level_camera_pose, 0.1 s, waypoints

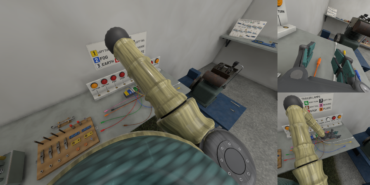R 250 673 732, 73 34 59, 63 -2 -78, 62. Base. Head -26 49. Camera 746, 0 76 66, 100 0 0
R563668433573534559563498422062 B500500500 E500500

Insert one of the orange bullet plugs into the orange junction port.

R563669433573534559563498423062 E501500
